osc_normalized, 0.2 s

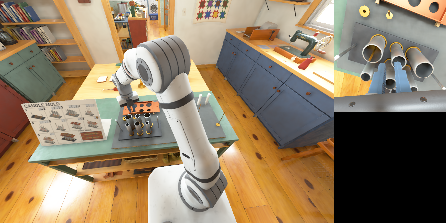R 503 303 204, 1 0 -100, 40 -92 0, 14. Base. Head -7 49. Camera 1 141 739, 65 -8 -75, -12 -99 0

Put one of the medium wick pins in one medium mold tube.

[0.040, -0.303, 0.005, 0.004, -0.002, -0.035, 0.56, 0.000, 0.000, 0.000, 0.000, 0.000]
